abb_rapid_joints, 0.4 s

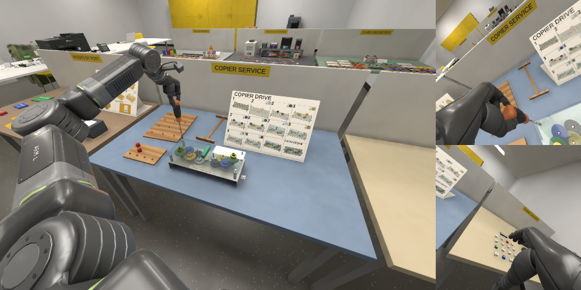R joints -31 63 46 131 57 -53 22, 405 -411 223, 42 2 -91, 91 5 42, 96, tips 15 -12 123, 21 106 124, 4 106 125, -13 107 122, -28 104 102. L joints 112 79 -92 77 77 -73 21, 487 595 291, -1 0 -100, -92 -38 1, 12, tips 16 -26 125, 15 -61 126, 7 -45 62, -11 -43 56, -22 -42 51. Torso joints 292. Base. Head 37 38. Camera 79 52 593, 61 47 -64, 60 -80 -2
T_ROB_R: MoveAbsJ [-30.9,63.1,45.5,131.1,57.5,-52.5,22.3], vmax, fine, tool0;
T_ROB_R: g_MoveTo 96.0;
T_ROB_R: Set_thumb [15.0,-12.1,123.1];
T_ROB_R: Set_index [21.1,105.7,124.2];
T_ROB_R: Set_middle [4.0,106.3,125.3];
T_ROB_R: Set_ring [-12.5,106.7,121.6];
T_ROB_R: Set_little [-28.2,104.4,102.2];
T_ROB_L: MoveAbsJ [111.9,79.0,-92.4,77.4,77.0,-73.1,20.9], vmax, fine, tool0;
T_ROB_L: g_MoveTo 11.8;
T_ROB_L: Set_thumb [15.6,-26.4,124.5];
T_ROB_L: Set_index [15.5,-61.3,125.6];
T_ROB_L: Set_middle [6.8,-44.9,62.3];
T_ROB_L: Set_ring [-10.6,-43.0,55.7];
T_ROB_L: Set_little [-22.4,-42.2,50.8];
Set_torso [291.7];
Set_base [0.0,0.0,0.0];
Set_head [37.0,37.9];

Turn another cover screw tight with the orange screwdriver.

T_ROB_R: MoveAbsJ [-30.9,63.1,45.5,131.2,57.4,-52.5,22.3], vmax, fine, tool0;
T_ROB_R: Set_thumb [14.9,-12.0,123.1];
T_ROB_R: Set_ring [-12.6,106.7,121.6];
T_ROB_L: MoveAbsJ [115.4,79.2,-96.4,78.2,76.3,-72.7,23.8], vmax, fine, tool0;
T_ROB_L: g_MoveTo 0.0;
T_ROB_L: Set_thumb [16.2,-35.9,122.3];
T_ROB_L: Set_index [17.0,-51.5,122.8];
T_ROB_L: Set_middle [6.8,-45.0,62.3];
T_ROB_L: Set_ring [-10.8,-43.1,55.4];
T_ROB_L: Set_little [-22.0,-42.2,50.9];
Set_base [0.1,0.0,0.0];
